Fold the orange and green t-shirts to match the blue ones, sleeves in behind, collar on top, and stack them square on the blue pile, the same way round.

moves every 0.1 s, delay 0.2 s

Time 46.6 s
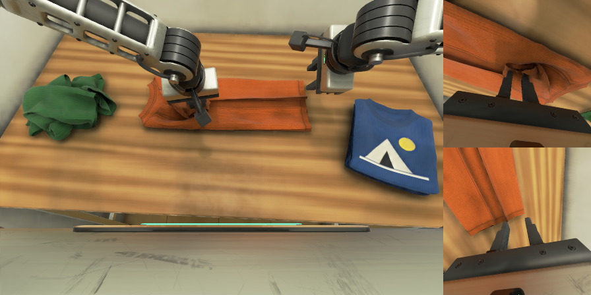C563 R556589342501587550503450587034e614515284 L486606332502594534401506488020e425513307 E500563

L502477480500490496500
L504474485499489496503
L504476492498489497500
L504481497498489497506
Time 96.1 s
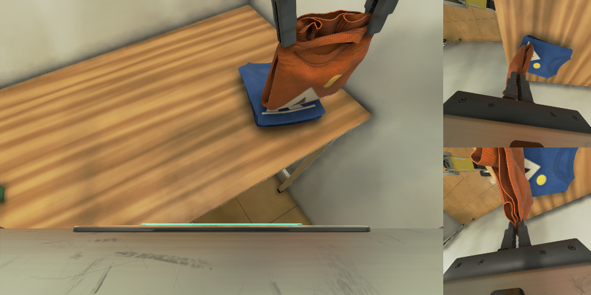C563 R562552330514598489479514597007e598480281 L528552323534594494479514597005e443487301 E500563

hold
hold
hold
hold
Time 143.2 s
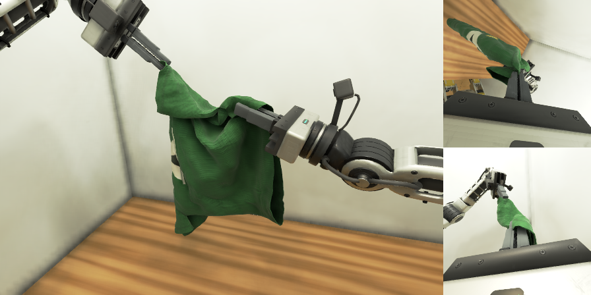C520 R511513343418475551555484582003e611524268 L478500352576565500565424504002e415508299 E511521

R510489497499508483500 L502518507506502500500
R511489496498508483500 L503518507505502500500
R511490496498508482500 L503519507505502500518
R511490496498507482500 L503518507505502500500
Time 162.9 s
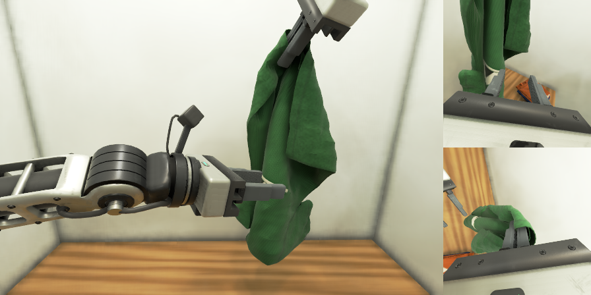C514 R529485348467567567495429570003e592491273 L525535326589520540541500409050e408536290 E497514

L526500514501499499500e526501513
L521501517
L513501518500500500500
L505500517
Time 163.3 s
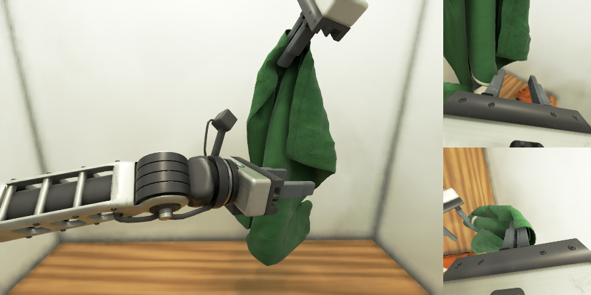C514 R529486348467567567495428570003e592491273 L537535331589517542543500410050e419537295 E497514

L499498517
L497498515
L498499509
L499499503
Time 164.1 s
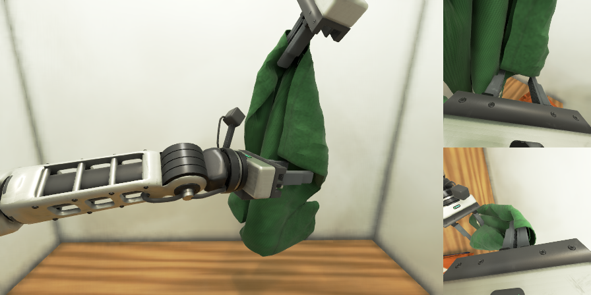C514 R529486348467567567495428570003e592491273 L538535340589517542542500409050e421532296 E497514

hold
hold
hold
hold
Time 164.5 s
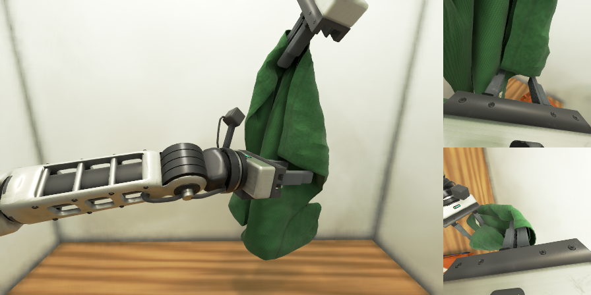C514 R529486348467567567495428570003e592491273 L538535340589517542542500409050e421532296 E497514

hold
hold
hold
hold
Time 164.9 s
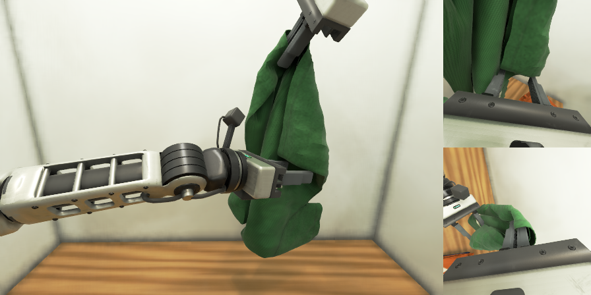C514 R529486348467567567495428570003e592491273 L538535340589517542542500409050e421532296 E497514

hold
hold
hold
hold
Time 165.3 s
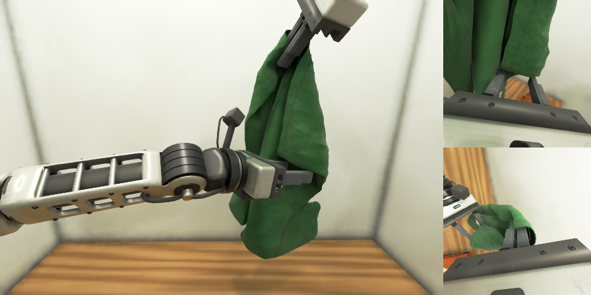C514 R529486348467567567495428570003e592491273 L538535340589517542542500409050e421532296 E497514

hold
hold
hold
hold
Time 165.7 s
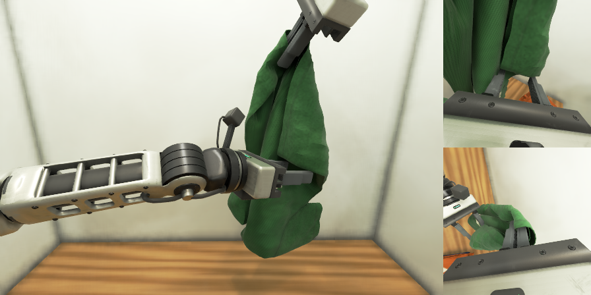C514 R529486348467567567495428570003e592491273 L538535340589517542542500409050e421532296 E497514

hold
hold
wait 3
L497501500499500499490
L493502499497500498500
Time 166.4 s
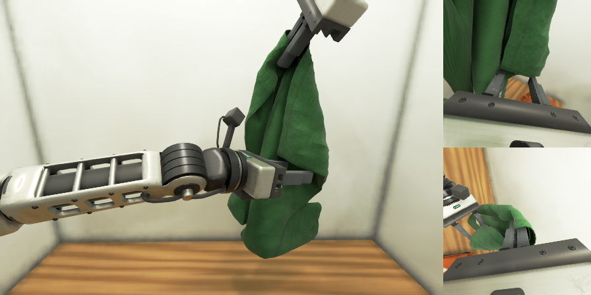C514 R529486348467567567495428570003e592491273 L538535340589517542542500409050e421532296 E497514

L491503498496500497500
L491503497496501497500
L491503497496501497500
L491502497496501496500
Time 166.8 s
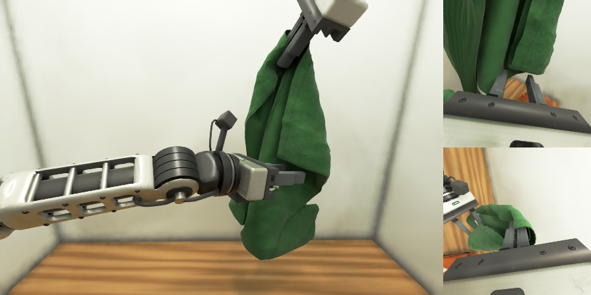C514 R529486348467567567495428570003e592491273 L535536339590516540542494409040e417534294 E497514

L491502495495502495500e490499495
L492502494494502495500
L493502494494502494500
L495502493494503493500
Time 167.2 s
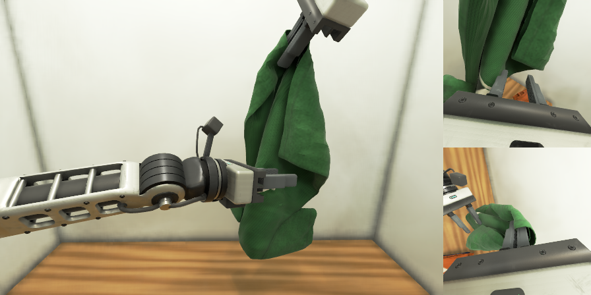C514 R529486348467567567495429570003e592491273 L531537337592513537539484409040e413535292 E497514

L496501492493503493500
L496500491493503492500
L497499491493504491500
L499498491492504490500
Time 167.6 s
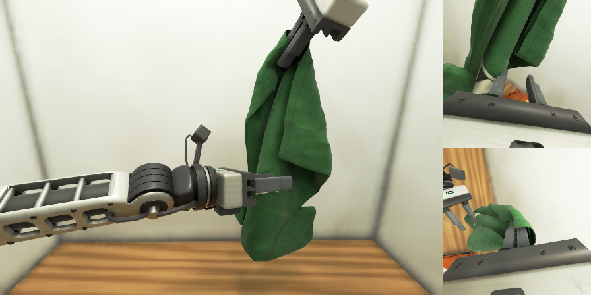C514 R529486348467567567495428570003e592491273 L529537334594506533533471410040e410538291 E497514

L500496491492504489500
L501497491492504489500
L501496491492504488500
L502495491491504487500
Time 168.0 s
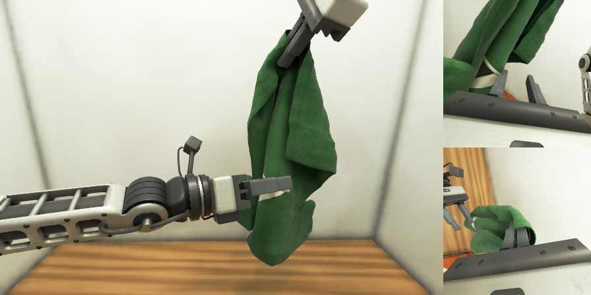C514 R529486348467567567495428570003e592491273 L529536330596495527522456413040e408538290 E497514

L502493493491504486500
L502493494491503486500
L502493496491503485500
L502493497491502484500e507529501
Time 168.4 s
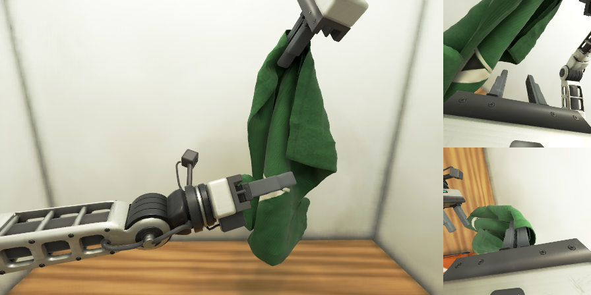C514 R529486348467567567495428570003e592491273 L530533327595479523507442419040e409546291 E497514

L501493498491502484500e510529501
L501495499490501485500e510526500
L500495501490501485500
L500496503491500484500
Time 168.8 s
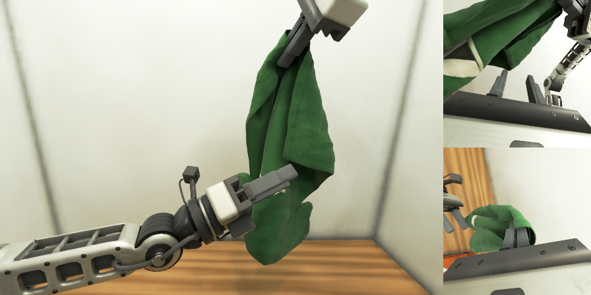C514 R529486348467567567495428570003e592491273 L530531326588460525490431428040e413557291 E497514

L499497504491499484500
L499500505491498485500
L499501505491498486500
L498502505491498486500
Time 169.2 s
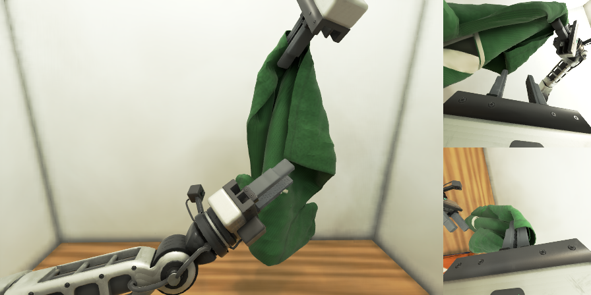C514 R529486348467567567495429570003e592491273 L530530328577445533473426438040e418568291 E497514

L498503506492497487500
L498504505493496488500
L498505504493496489500
L498506504493497490500
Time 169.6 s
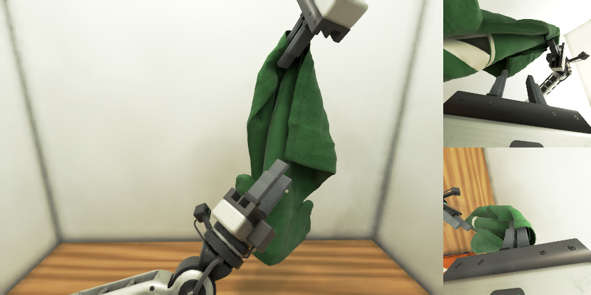C514 R529486348467567567495429570003e592491273 L529531330564436543461425446040e425577289 E497514

L498506504494497491500
L498506503495497492500
L499504502497498495500
hold
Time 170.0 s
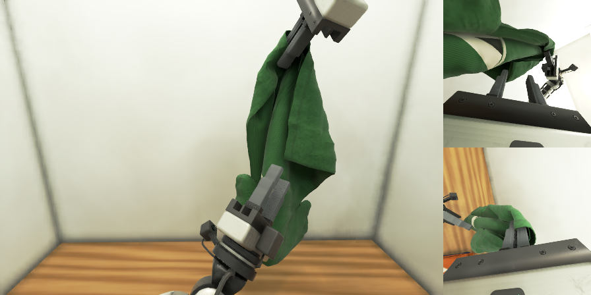C514 R529486348467567567495429570003e592491273 L528533332552432552453426451040e430583287 E497514

hold
hold
hold
hold
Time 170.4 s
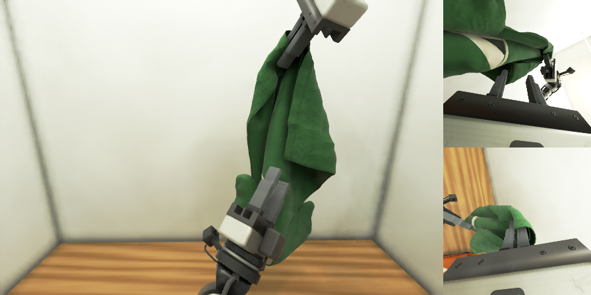C514 R529486348467567567495428570003e592491273 L528534332551432553453427451040e431584286 E497514

hold
L502498502
L505496505
L507495507
L507494508e508493507
L508493509
L508492509
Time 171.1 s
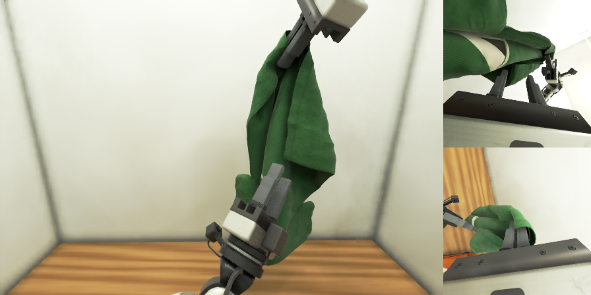C514 R529486348467567567495428570003e592491273 L531532334551432553452427451040e434582288 E497514

L508490509
L508490509
L507490508
L506491507
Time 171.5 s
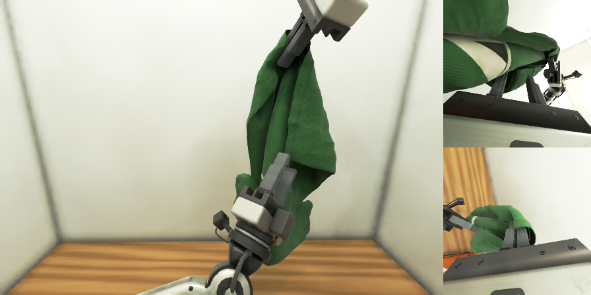C514 R529486348467567567495429570003e592491273 L534528338551432553452427451040e438579291 E497514

L505491505
L504493505
L502496503
hold
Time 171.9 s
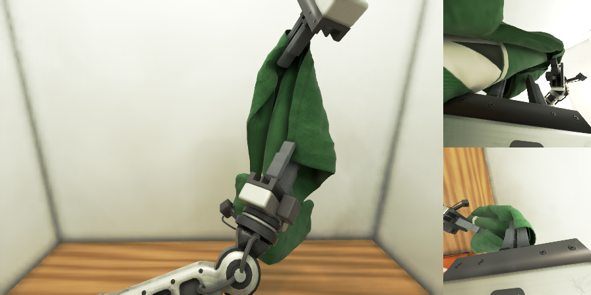C514 R529486348467567567495428570003e592491273 L537524341551432553453427451040e441577292 E497514

hold
hold
hold
L499498499500500500493
L498496498500500500484
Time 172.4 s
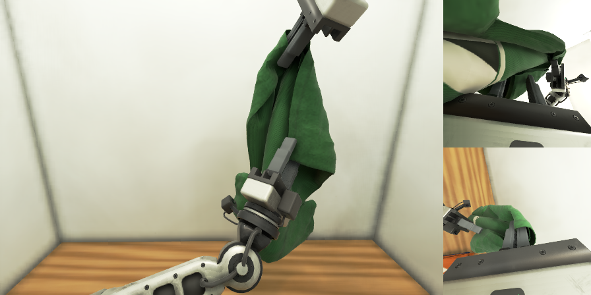C514 R529486348467567567495428570003e592491273 L537523341551432553453427451040e441576293 E497514

L498495498
L499496498500500500490
L499496499
L499496499500500500493
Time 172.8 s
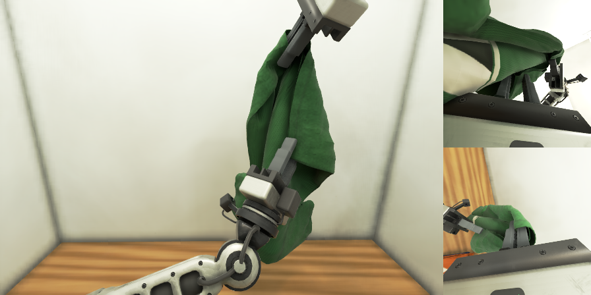C514 R529486348467567567495428570003e592491273 L536522341551432553453427451014e441576293 E497514

L499496499500500500493
L499497498500500500495
L499498499
hold
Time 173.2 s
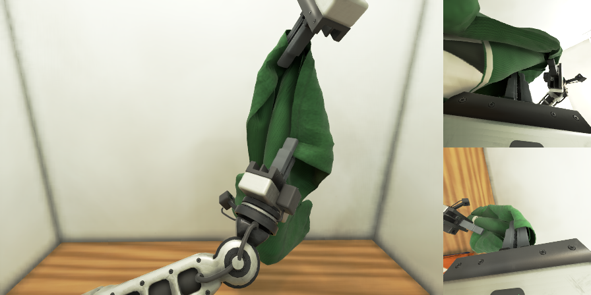C514 R529486348467567567495428570003e592491273 L536520340551432553453427451003e440576293 E497514

hold
hold
hold
hold
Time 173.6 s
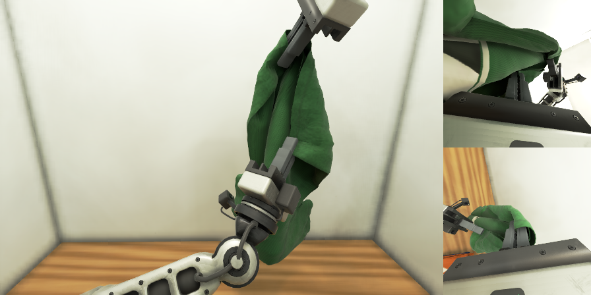C514 R529486348467567567495428570003e592491273 L536520340551432553453427451003e440576293 E497514

B500500506
B500500521
R499500500 L499500500 B500500538
B500500548
R498500500 L498500500 B500500547
B500500535
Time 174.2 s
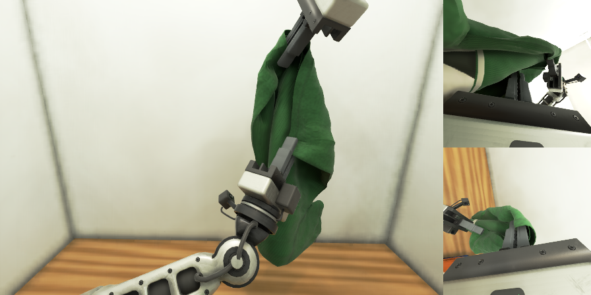C514 R529486348467567567495428570003e591491275 L535520340551432553453427451003e439576292 E497514

B500500516
R502499500 L502500500
hold
R501500500
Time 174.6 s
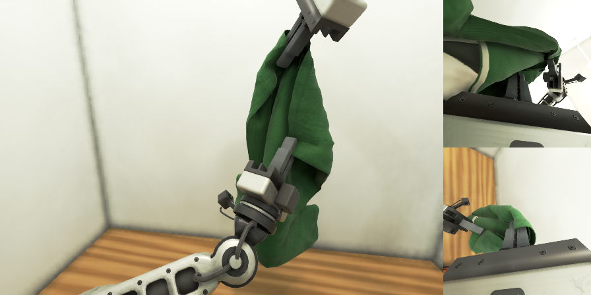C514 R529486348468567567495429570003e592491273 L535520340551432553453427451003e440576293 E497514

hold
hold
hold
hold
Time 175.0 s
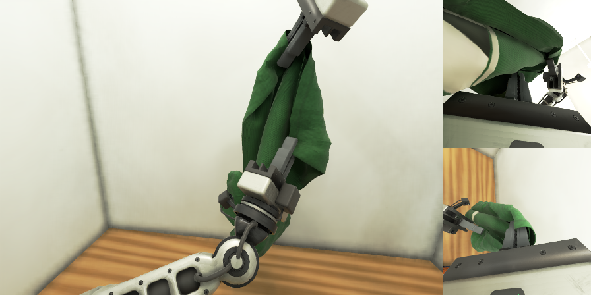C514 R529486348467567567495428570003e592491273 L536520340551432553453427451003e440576293 E497514

hold
hold
hold
hold
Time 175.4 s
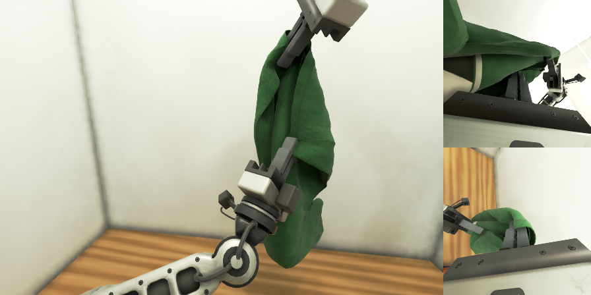C514 R529486348467567567495429570003e592491273 L536520340551432553453427451003e440576293 E497514

hold
hold
hold
hold
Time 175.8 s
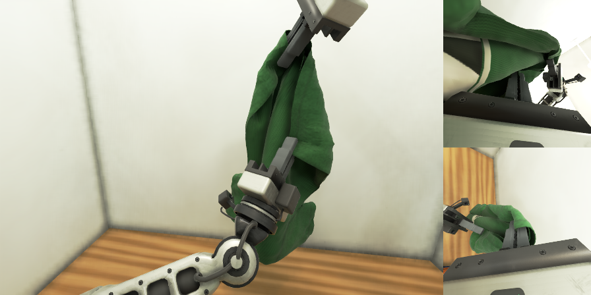C514 R529486348467567567495429570003e592491273 L536520340551432553453427451003e440576293 E497514

hold
hold
hold
hold
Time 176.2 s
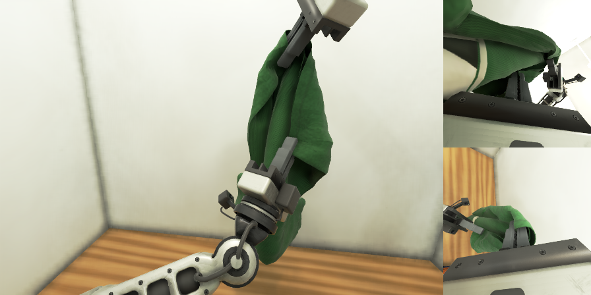C514 R529486348467567567495429570003e592491273 L536520340551432553453427451003e440576293 E497514

hold
hold
hold
hold
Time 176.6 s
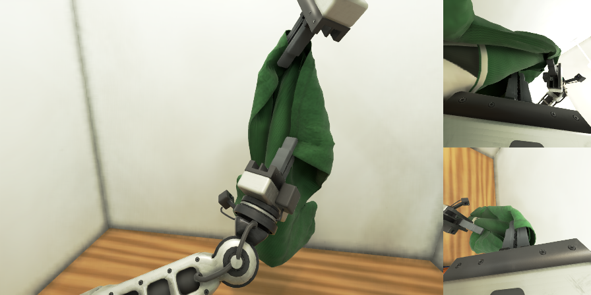C514 R529486348467567567495428570003e592491273 L536520340551432553453427451003e440576293 E497514

hold
hold
hold
hold
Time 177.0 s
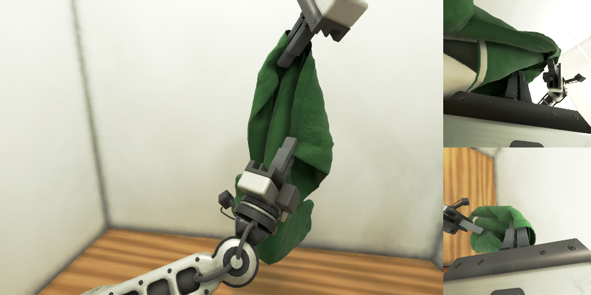C514 R529486348467567567495428570003e592491273 L536520340551432553453427451003e440576293 E497514

hold
hold
hold
hold
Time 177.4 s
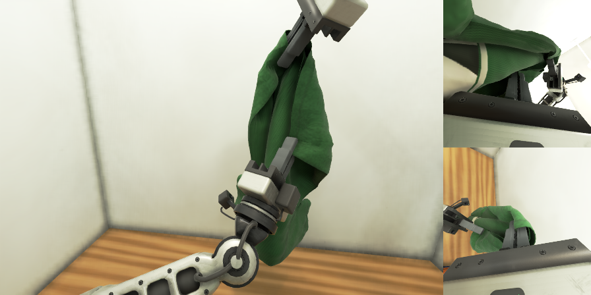C514 R529486348467567567495428570003e592491273 L536520340551432553453427451003e440576293 E497514

R501499500499502502500 L501499499501501501500
R502499500499505505500 L501498497502502503500
R502499500498506507500 L502497496502502504500
R503499500498506507500 L502497495502502504500
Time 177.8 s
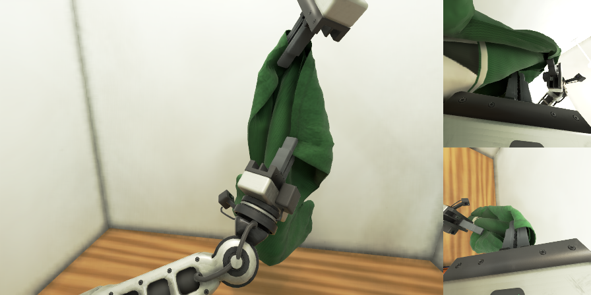C514 R530485348467567567498429570003e592491273 L536520340552432552453427451003e439575293 E497514

R504499500498507507500 L503497495502503504500
R504499500498507508500 L502497495503503505500
R503499499497508508500 L502496495503503505500
R503499500497508509500 L503497495503503505500
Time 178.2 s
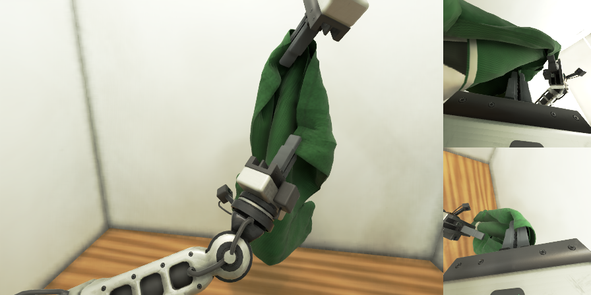C514 R531485348467565568513432572003e594491272 L537518338558434547456425451003e437572294 E497514

R504499500497508509500 L504497494503503505500
R505499500497509509500 L504497494503503506500
R504499500497509510500 L503497494503503506500
R504499500497509510500 L503496493503503506500
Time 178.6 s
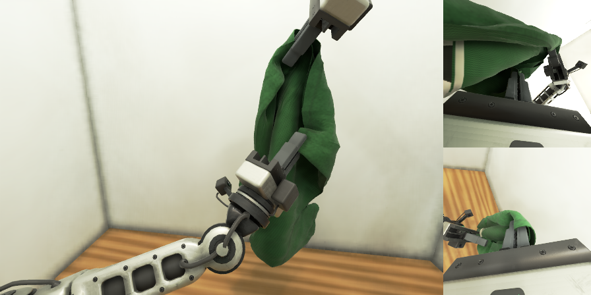C514 R533485348467564569530438572003e595492271 L538517335565437542459424449003e434569295 E497514

R505500501497510510500 L504496493503503507500
R506499501497510511500 L504497493503503507500
R506499500497510511500 L504497493503504507500
R506500500497511511500 L505497493503504507500
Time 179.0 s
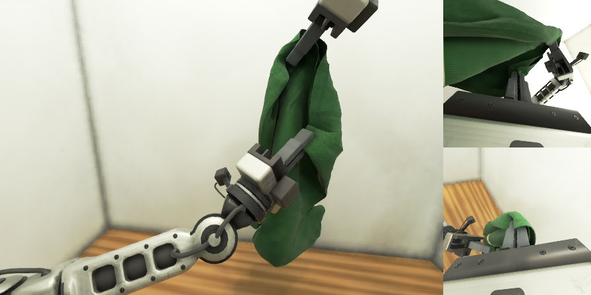C514 R535485348467562571550447569003e597492270 L539515333573442536464423447003e431565296 E497514

R506500501496511512500 L504496492503503507500
R507499501496511512500 L504497492503503507500
R507499501497511512500 L505497492504503507500
R506500500497511512500e504499494 L505498492504503508500
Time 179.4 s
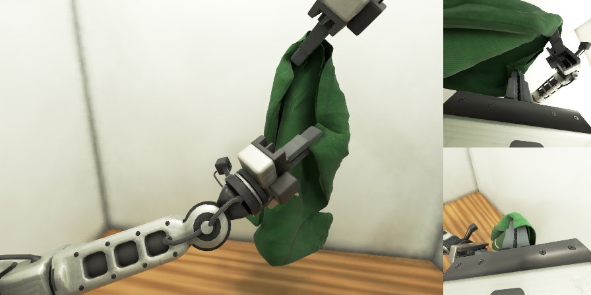C514 R537484349468560573568461562003e599493269 L541514329580448529469422446003e429560297 E497514

R507500500496511512500e504498494 L505497492503503508500
R508499501496512513500e503499495 L505497493503503508500
R508500501496512513500 L506498493503503508500
R508500501496512513500 L506498493503502508500
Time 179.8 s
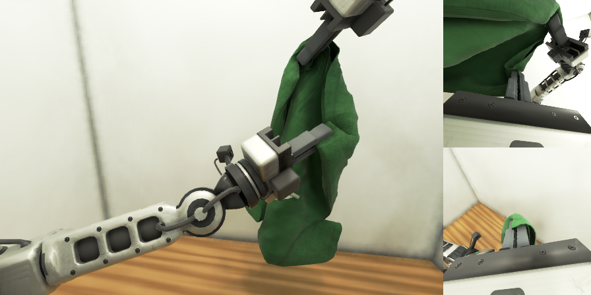C514 R540484349470558575584479551003e601493267 L544513326587456523475422443003e427554298 E497514

R508500501496512513500 L506497492503502508500
R508500501496512513500 L506497492504503508500
R508501501496512513500 L506498492504503508500
R509501502496512514500 L506498492503502508500
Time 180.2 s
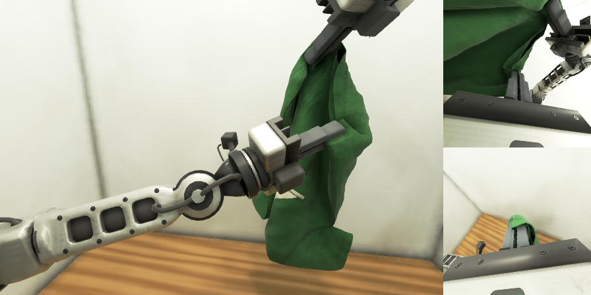C514 R544484349472557577594499535003e602493265 L546512322592466518483422440003e427547298 E497514

R509501501496512514500 L506497492503502509500
R509502501497511513500 L505497493503501508500
R505502501498507508500 L503498496502501505500
R502501501
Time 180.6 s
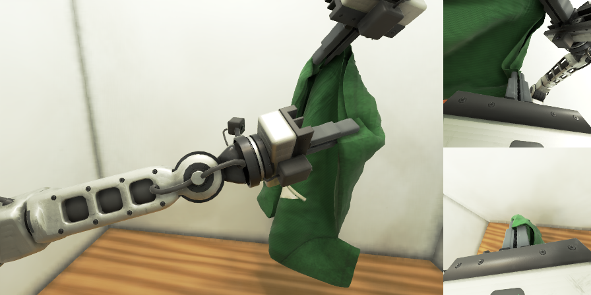C514 R548485350474556579596520517003e604494264 L549511319596477513490423437003e426538298 E497514

hold
L500500500
hold
R503500500499503504500 L502500498501500502500
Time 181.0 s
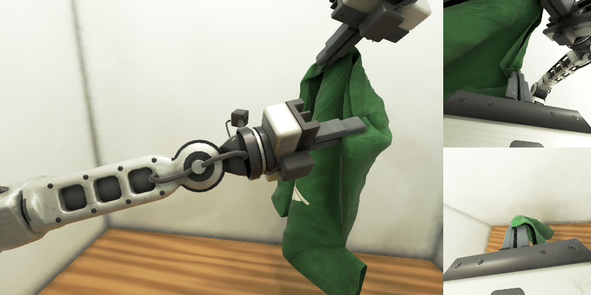C514 R549485350475556579596525513003e605494264 L549510318597480512492424436003e427538298 E497514

R507502501498508509500 L504498495503501505500
R510503502497511513500 L506497492504501508500
R510503502496512514500 L507497492504501509500
R510504502496512514500 L507497493503501509500
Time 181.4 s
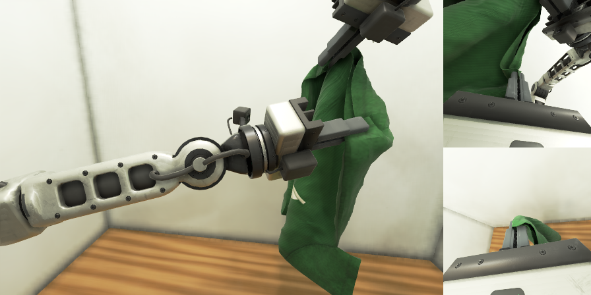C514 R551486351476555580594534505003e606495263 L550510317598484510495425434003e427533298 E497514

R511504502496512514500 L507497493503501508500
R511504503496512514500 L507497493504501508500
R511504502496512513500e503500495 L506497492504501508500
R510505502497512513500 L506497492504500508500
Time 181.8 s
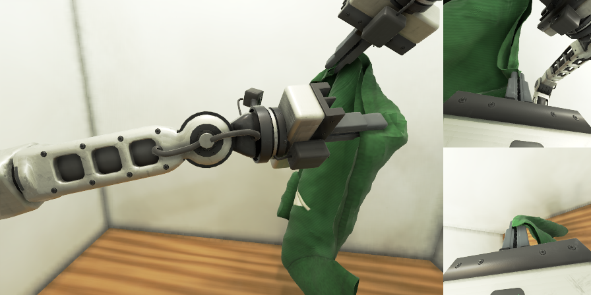C514 R555487352478555581584553486003e608496262 L553509314600496508503429430003e429524297 E497514

R511505502497511513500 L507497493504500508500
R511505503496511513500 L507497493503500508500
R510505503496511513500 L507497493503500508500
R510505502497511512500 L507497492504499508500
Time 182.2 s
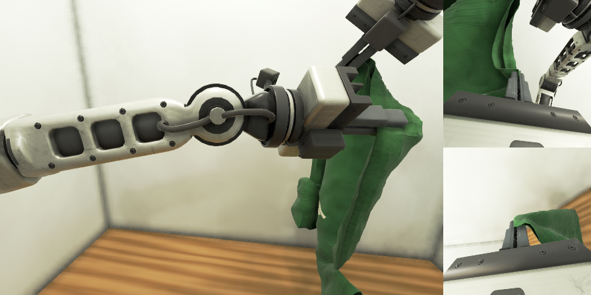C514 R560489353481555581568567470003e609497261 L556507311599508508511434426003e432516295 E497514

R510505502497512512500 L507497492504499508500
R510505502496512512500 L507497492504500507500
R510506502496511511500 L507497493504500507500
R510507502497511511500 L507497493504499507500
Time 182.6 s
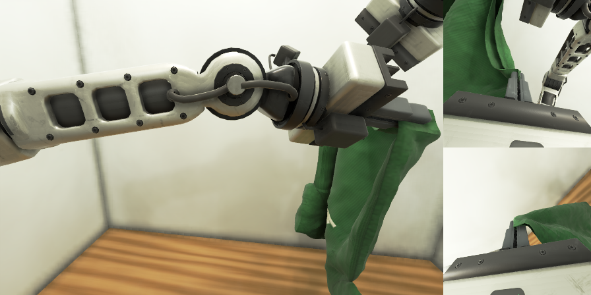C514 R564492354485556581548576456003e610498261 L559506307598519509519440423003e436508292 E497514

R510506502497510511500 L507498492504499507500
R509506502497510510500 L506497493503499507500
R509507503497510510500 L506497493503499507500
R509507503497510510500 L507498492504499506500
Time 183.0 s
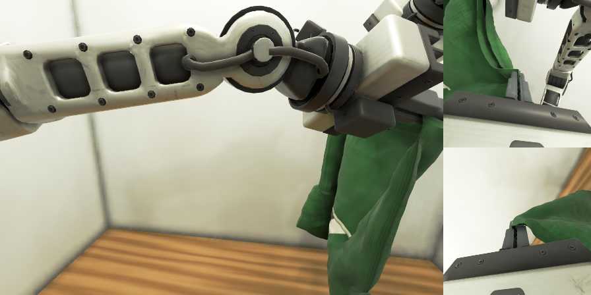C514 R568494355488558580527580446003e611499260 L562505304595528512525447419003e440502289 E497514

R510507502497509509500 L507499492504499506500
R509507502497509509500 L506498493503499506500
R508507502497509509500 L506498493503498505500
R507506502497508508500 L506498493503499505500
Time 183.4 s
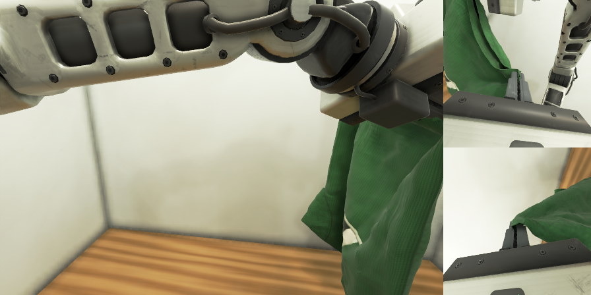C514 R572498356491560579507580440003e612500260 L565504301592536515531454417003e444497285 E497514

R508506501498507507500e503505503 L506498494503499505500
R508506502498507507500 L505499494503499505500
R507506502498507507500 L505500494503498504500
R506505501498507507500 L505499494503499504500
